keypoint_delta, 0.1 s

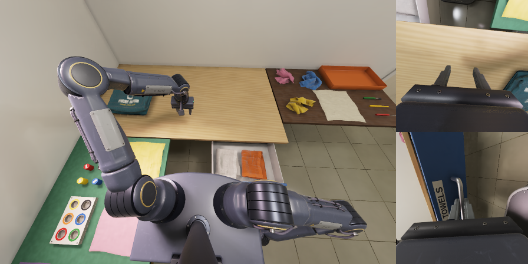R 287 868 89, 4 51 86, -2 86 -51, 10. L -77 612 479, 1 99 14, -100 0 4, 54. Base. Head 3 60. Camera 1544, 0 87 49, 100 0 0

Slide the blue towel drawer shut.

R499500504501508495501492505 L500500500 E501500
